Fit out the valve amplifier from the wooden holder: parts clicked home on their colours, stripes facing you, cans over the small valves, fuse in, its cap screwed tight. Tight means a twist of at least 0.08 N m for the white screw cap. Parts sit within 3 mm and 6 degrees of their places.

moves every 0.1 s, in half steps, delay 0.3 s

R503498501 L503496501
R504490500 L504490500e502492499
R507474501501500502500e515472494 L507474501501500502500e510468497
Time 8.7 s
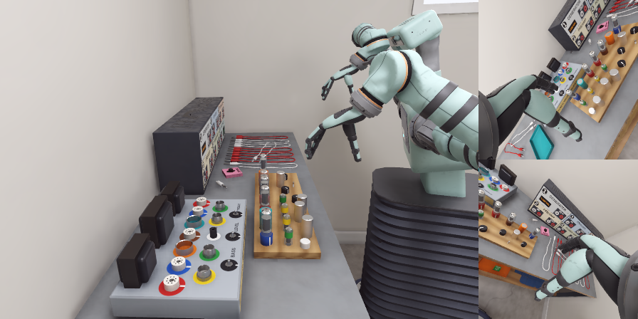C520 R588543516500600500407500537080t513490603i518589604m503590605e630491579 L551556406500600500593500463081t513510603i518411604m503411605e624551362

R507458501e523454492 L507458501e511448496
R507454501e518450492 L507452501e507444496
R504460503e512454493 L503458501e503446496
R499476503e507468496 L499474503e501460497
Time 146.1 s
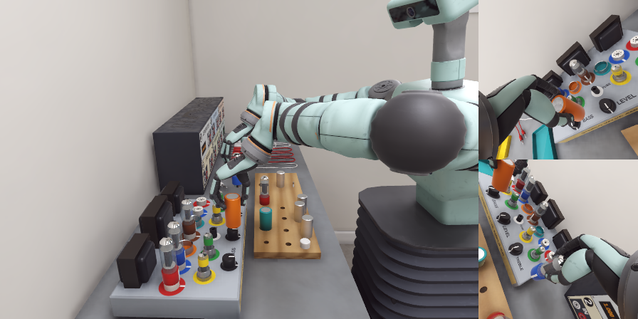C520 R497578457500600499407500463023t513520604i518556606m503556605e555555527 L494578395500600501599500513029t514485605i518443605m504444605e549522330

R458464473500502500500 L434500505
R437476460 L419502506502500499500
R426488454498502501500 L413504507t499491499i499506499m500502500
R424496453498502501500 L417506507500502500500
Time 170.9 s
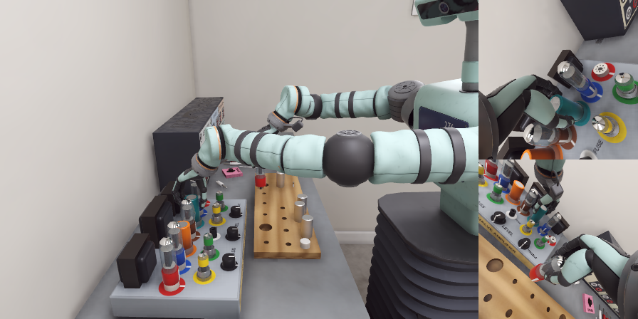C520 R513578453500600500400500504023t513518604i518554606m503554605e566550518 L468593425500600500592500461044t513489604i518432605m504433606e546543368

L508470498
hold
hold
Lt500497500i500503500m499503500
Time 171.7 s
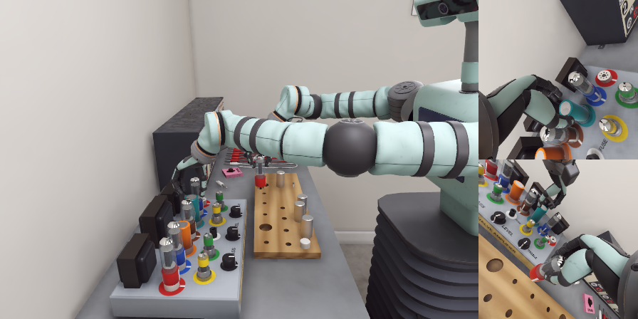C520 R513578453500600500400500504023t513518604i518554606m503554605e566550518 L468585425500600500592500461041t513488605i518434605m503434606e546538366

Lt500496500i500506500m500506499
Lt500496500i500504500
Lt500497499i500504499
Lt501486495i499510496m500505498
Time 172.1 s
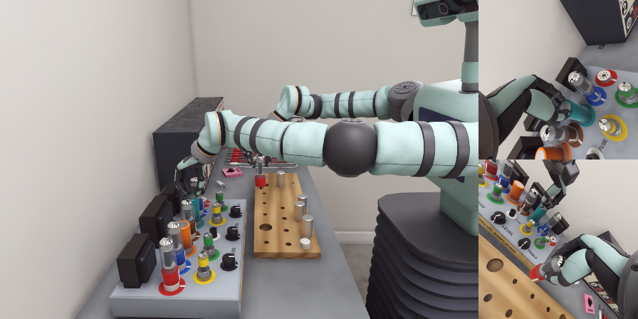C520 R513578453500600500400500504023t513518604i518554606m503554605e566550518 L468585425500600500592500461014t513474605i518448606m503447606e546538366

Lt500497499i500502499m500501500
L503498498t501491497i500505498m500503499
L503506498t502487495i500508497m500504498
L505516497t502485494i499509496m500505498
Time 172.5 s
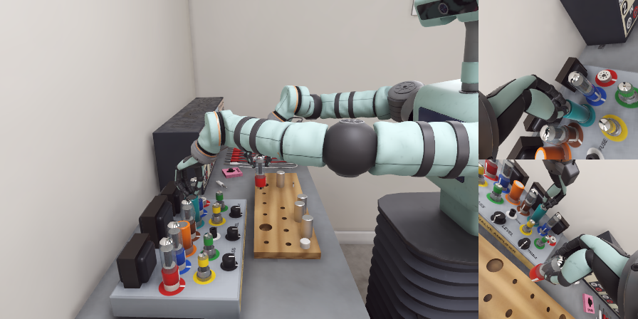C520 R513578453500600500400500504023t513518604i518554606m503554605e566550518 L468585425500600500592500461000t513466602i517456603m503452604e546538366

L505526497t499507503i500495502m500497502
L503536496
R501498497 L503528496t500508503i501493503
Lt500509503i501492503m500495502
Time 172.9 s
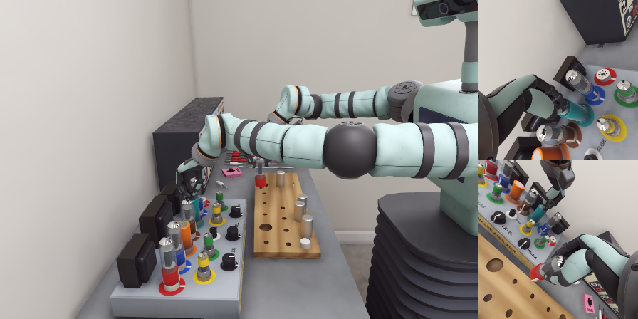C520 R513578453500600500400500504023t513518604i518554606m503554605e566550518 L468587425500600500592500461000t512462601i517457603m503456603e546539366

L500510496t500510502
L500500496t501510503i500492502m500495502
L500500496t500511503i500492502
L503500496t500509502i500492502
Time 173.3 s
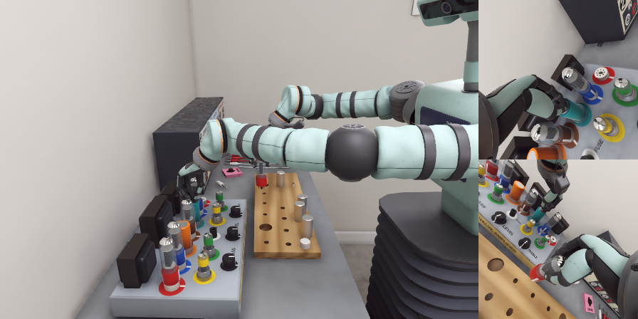C520 R514578452500600500400500504023t513518604i518554606m503554605e566550518 L469589425499600501592501461000t513464603i518455604m504453604e546541367

Lm500497501
Lt499508501
L505498497t499509501i500493501m500496501
L506478494t500507500i499487500m500490500
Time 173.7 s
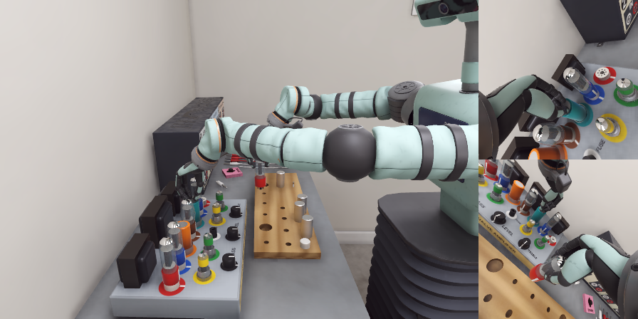C520 R513578452500600500400500504023t513518604i518554606m503554605e566550518 L468589425500600500592500461008t514471605i518450606m504450606e546541367

L513456490500498500500t500508499i499481499m500483499
L541454479500492500500t500509499i500488499m500487499
L573468462500486500500i501496499m500493499e500462413
L587480452500484500500m500499500e508462407
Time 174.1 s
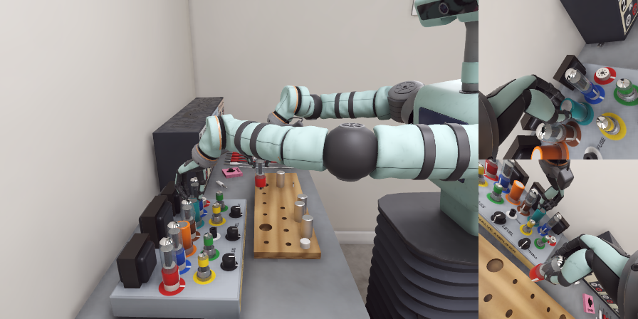C520 R513578452500600500400500504023t513518604i518554606m503554605e566550518 L469586424500600500592500461026t513480605i517440606m504443606e546540365

L589488451499484498500e513468420
L586492452501484497500e515472432
R498494501 L584494453501484497500
R487472501 L587492454499484498500
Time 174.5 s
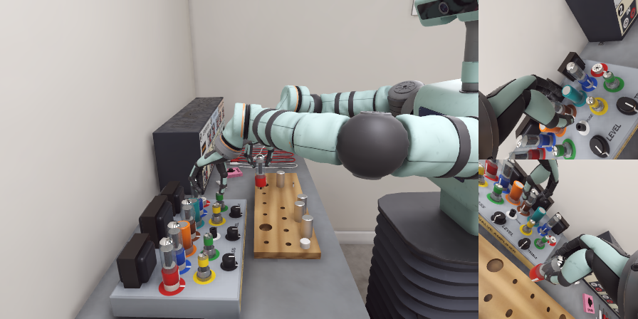C520 R513578452500600500400500504023t513518604i518554606m503554605e566550518 L484580416499600500596501471042t513488605i518433605m504433605e546531348

R470454500 L588492453498484497500
R438462500500502500500 L587492452498484497500
R407478501498504501500 L582492454499484498500
R394490502498506501500 L565494464499488498500
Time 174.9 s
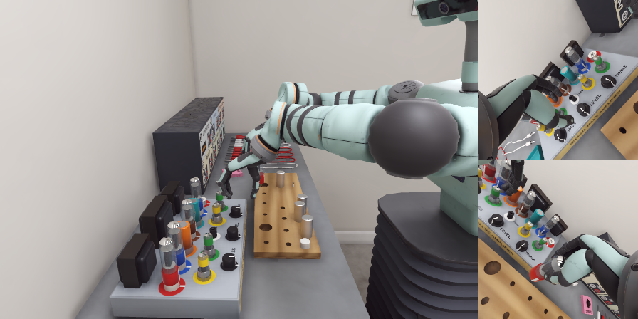C520 R511574453500600500400500504023t513518604i518554606m503554605e566549518 L502579407499600500598501482042t513488605i518433605m504433605e550525333

R392496503 L546496477499492498500
R392498503499504503500 L525496488
R396504503498504505500 L511496496499498498500
R421526502500504504500t500509499i499491498m500499500
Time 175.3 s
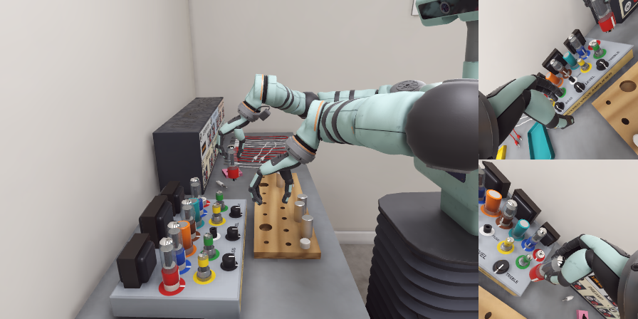C520 R490570453501600499400501507023t513518604i518554606m503554605e560547509 L518578398499600500600501492042t513488605i518433605m504433605e556519324

R454548503 L502498499
R478554501
R494548501
R503528501499500503500
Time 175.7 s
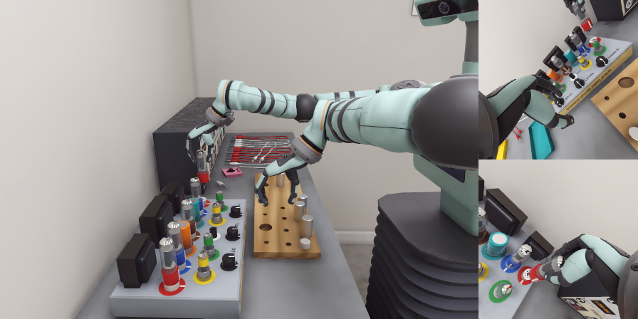C520 R470574453501600499400501510023t513518604i518554606m503554606e554546494 L520578397500600500600500494042t513488605i518433605m504433605e557518323

R504508500
hold
hold
hold
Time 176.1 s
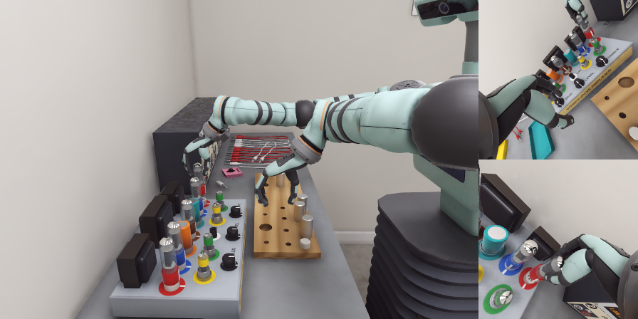C520 R468583453500600498400500510023t512518605i518553606m503554606e554551491 L520578397500600500600500494042t513488605i518433605m504433605e557518323

hold
R504496503t503509498 L502498503
hold
R504496503 L501496502
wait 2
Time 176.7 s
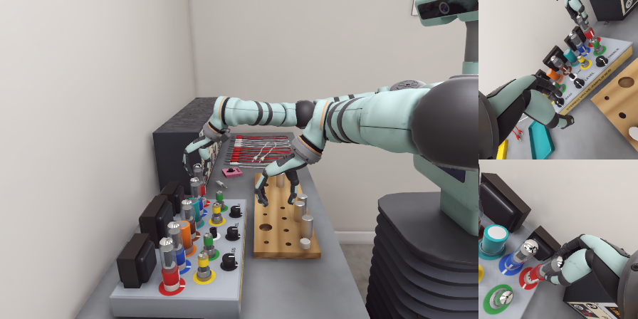C520 R468583453500600498400500510023t512518605i518553606m503554606e554551492 L520578397500600500600500494042t513488605i518433605m504433605e556518323

R505500502498498501500t501511498i499491496
R507504501499498503500t501517496i499488495m500497499
R505506502499498503500t501518496i499487495
R504510500t502518496i500486496m500496499
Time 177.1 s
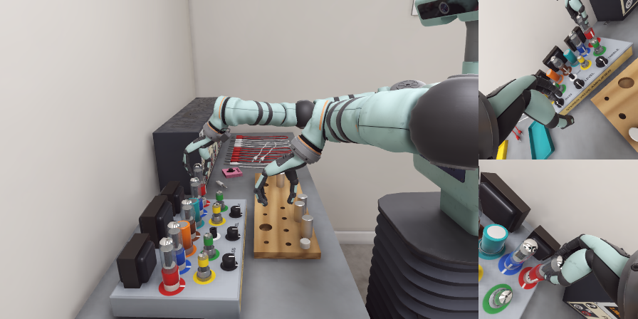C520 R468583453500600498400500510023t513518604i518554606m503554606e554551492 L520578397500600500600500494042t513488605i518433605m504433605e556518323

R504514500
R503514501 L503498501
R503510501
hold
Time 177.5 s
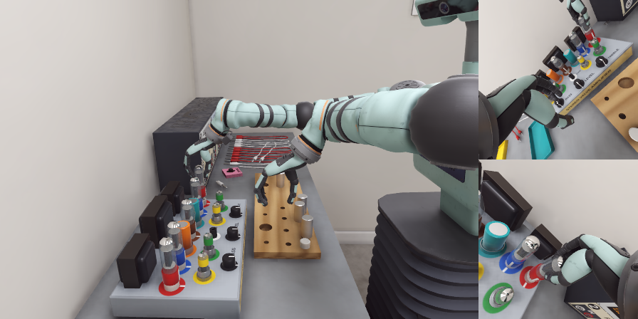C520 R469585453498600498400498508022t512519604i517553606m503553606e555553493 L520578397500600500600500494042t513488605i518433605m504433605e556518323

hold
R503508501t504525492i498482492m501494497
R503514501t504528491i498480491m501493497
R503520501
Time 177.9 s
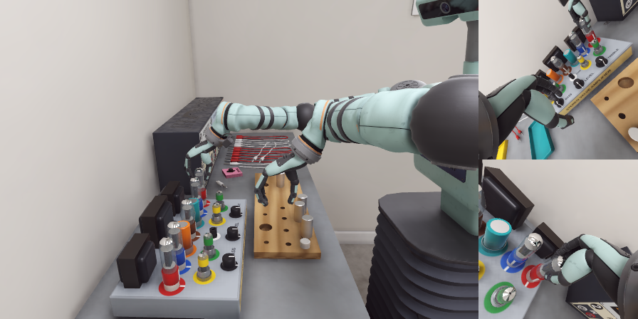C520 R469587453498600498400498508022t512519604i518553606m503553606e555554493 L520578397500600500600500494042t513488605i518433605m504433605e556518323

R501526502m500494498
R501526502t502528490i501481493m500492497
R501522502
hold
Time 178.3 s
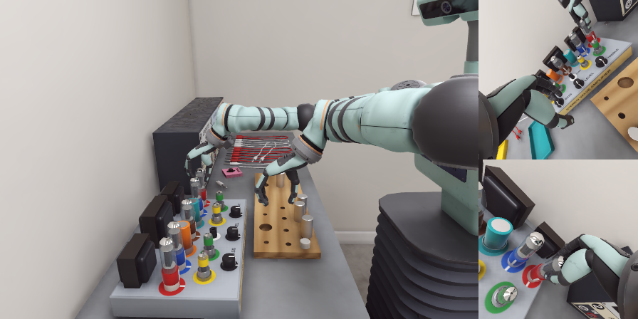C520 R469588453498600497400498508021t513518605i515553605m504552605e555554493 L520578397500600500600500494042t513488605i518433605m504433605e556518323

R502518503
R502508503
R502498503
R502498503
hold
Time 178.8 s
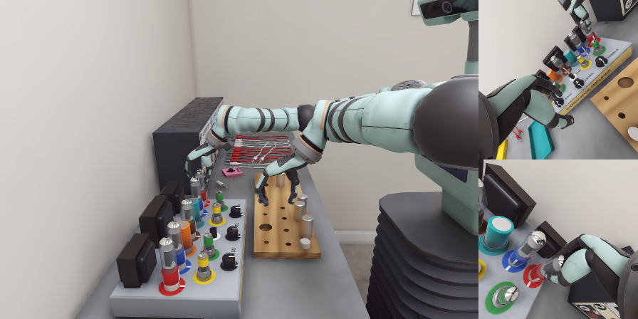C520 R469589453498600497400498508021t513519604i515554605m503552605e555555493 L520578397500600500600500494042t513488605i518433605m504433605e556518323

hold
Rt501515497i501490497m501496498
Rt500499500i500499500m500499500
Ri500501500m500501500
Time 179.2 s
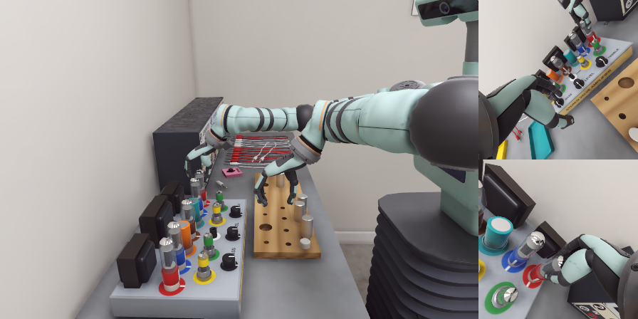C520 R469589453498600497400499508021t513519604i515553606m503552605e555555493 L520578397500600500600500494042t513488605i518433605m504433605e556518323

Rt500499500i499501500m500502500
Rt500499500i499502500m500502500
R503498501t500498500i499502500m500503500
Rt499493499i501510499m500510500
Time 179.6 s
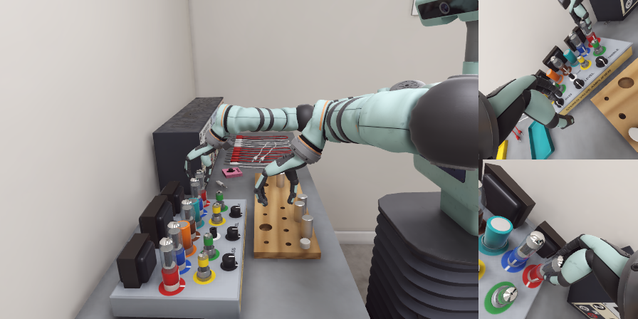C520 R469589453498600498400498508025t514517604i515555606m503553605e555555493 L520578397500600500600500494042t513488605i518433605m504433605e556518323

Rt499494500m500510500
Rt499498500i502506500
Rt500502500i502502500
R503480501t500503500
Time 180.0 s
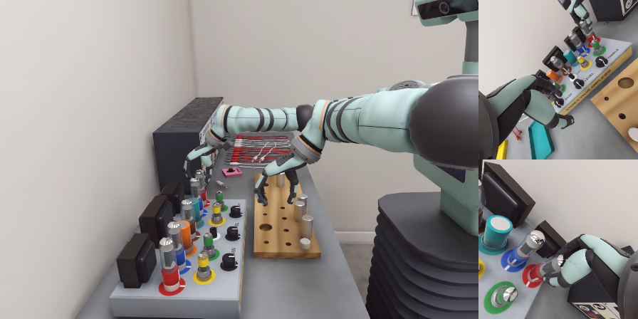C520 R469589453498600498400498508035t513512604i515561605m503560605e555555493 L520578397500600500600500494042t513488605i518433605m504433605e556518323

R503452501
R514430504t500499500i501502500m501502500
R534422511
R558440523t500499500i500501500
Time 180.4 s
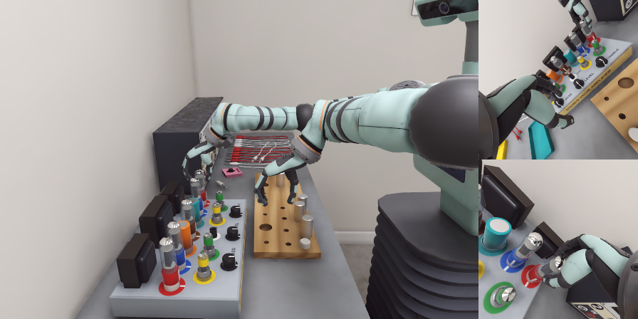C520 R469586454498600498400499508039t513513604i517565605m503565605e555554493 L520578397500600500600500494042t513488605i518433605m504433605e556518323

R584476536
R598500544501500497500e542510589
R602508544
R603512541503498496500
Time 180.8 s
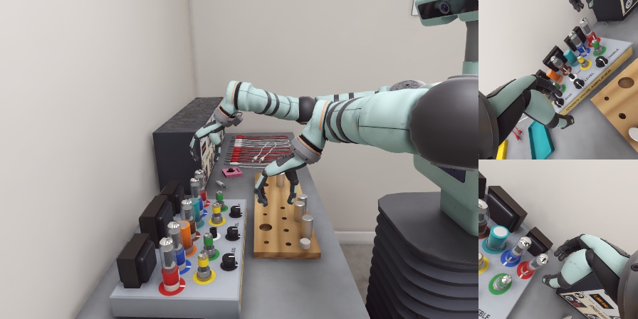C520 R478573457497600498400498508042t513512604i518566605m504567605e557549500 L520578397500600500600500494042t513488605i518433605m504433605e556518323

R603510541
R602508544
R601508542500500496500
R591510536
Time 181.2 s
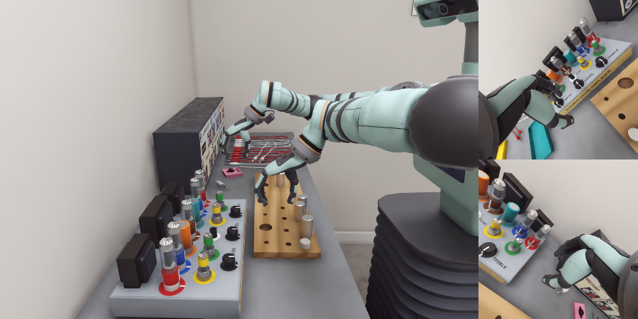C520 R499575467498600499400498508042t513512604i518566605m504567605e567551520 L520578397500600500600500494042t513488605i518433605m504433605e556518323

R573506528
R546504518
R520502507501500497500
hold
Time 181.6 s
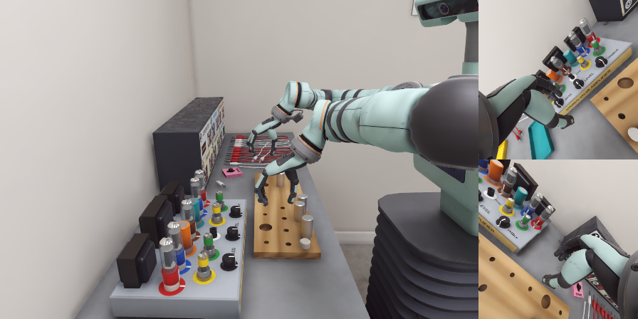C520 R520577476498600499400498508042t513512604i518566605m504567605e582549535 L520578397500600500600500494042t513488605i518433605m504433605e556518323

hold
hold
R503496498
hold
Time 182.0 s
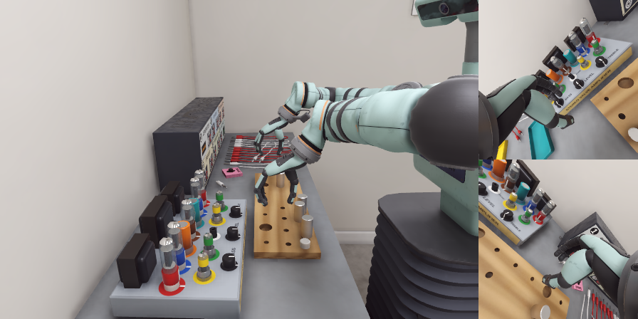C520 R524578477500600499400500508042t513512604i518566605m504567605e587547538 L520578397500600500600500494042t513488605i518433605m504433605e556518323

R503496498
R503496496
hold
hold
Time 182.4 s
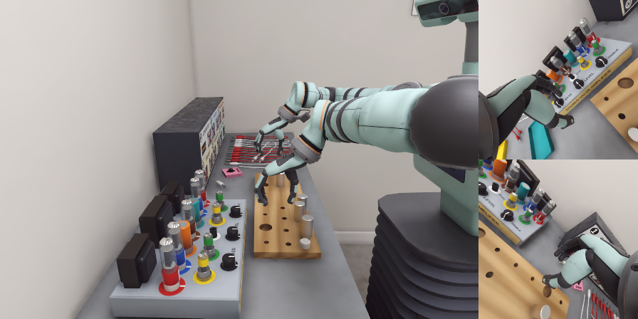C520 R524578477500600499400500508042t513512604i518566605m504567605e587547538 L520578397500600500600500494042t513488605i518433605m504433605e556518323

hold
B497497500
B489488500
L505494502500500500500 B479477500
B471468500
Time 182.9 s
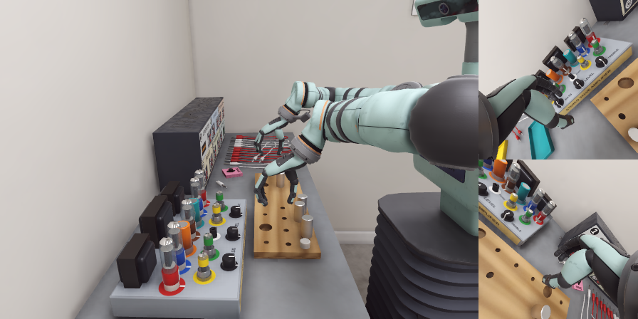C520 R524578477500600499400500508042t513512604i518566605m504567605e587547538 L520578397500600500600500494042t513488605i518433605m504433605e556518323

B467463500
B468465500
B474471500
B484482500
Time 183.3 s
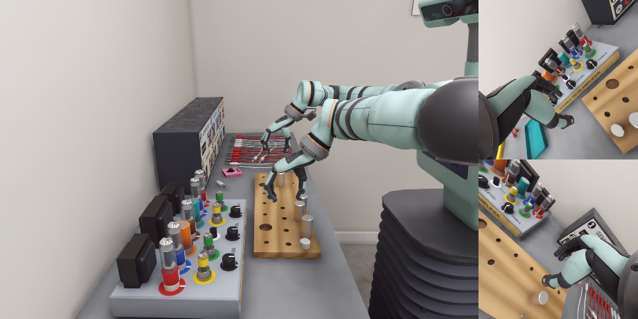C520 R532578485500600500400500508042t513512604i518566605m504567605e596547547 L528578405500600501600500494042t513488605i518433605m504433605e565518332

hold
hold
hold
hold
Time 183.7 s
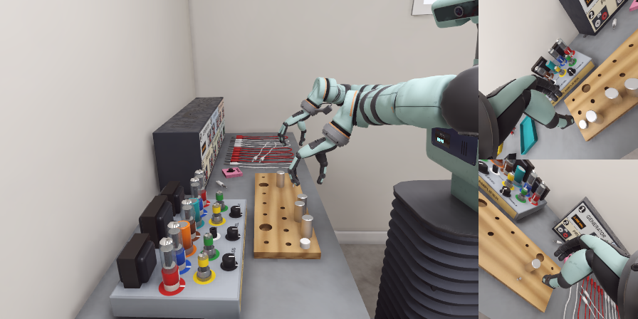C520 R546577499499600499400499508042t513512604i518566605m504567605e607547558 L542577420499600499600501494042t513488605i518433605m504433605e577519344

hold
hold
hold
hold
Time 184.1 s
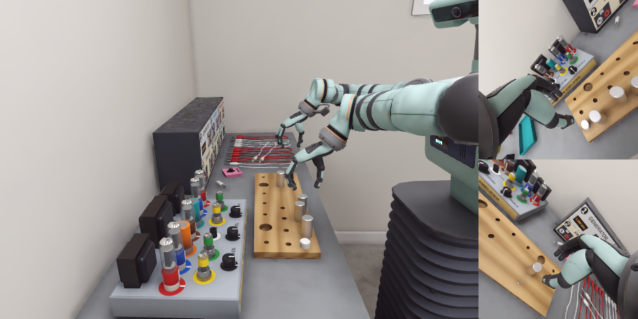C520 R543578497500600500400500508042t513512604i518566605m504567605e607547559 L539578417500600500600500494042t513488605i518433605m504433605e577518344

hold
hold
R497508499500510500500 L504510516500506500500
R492520502500520500500 L506526536500512500500
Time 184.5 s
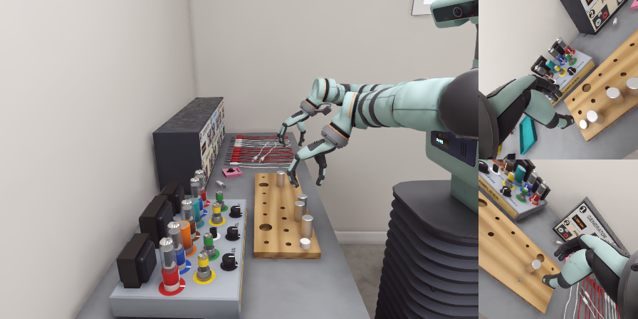C520 R545578498500600499400500508042t513512604i518566605m504567605e607547559 L540578418500600500600500494042t513488605i518433605m504433605e577518344

R485530502500528500500 L503542551500516500500
R482536501500534500500 L502552561500520500500
R479538500501536502500 L504554564501522502500
R481538499503538501500 L506550561501520502500
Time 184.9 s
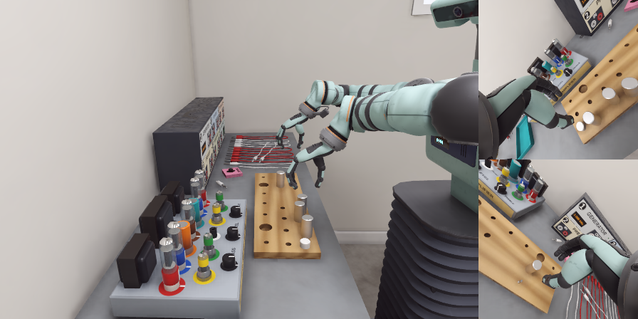C520 R543580498500600499401500515042t513512604i518566605m504567605e606548558 L541581422500600500599500490042t513488605i518433605m504433605e575521347

R484536500502536499500 L506538547501516502500
R484534500500534500500 L505526534503512501500
R486528499500528500500 L503512517
R490520499500520500500 L502502503
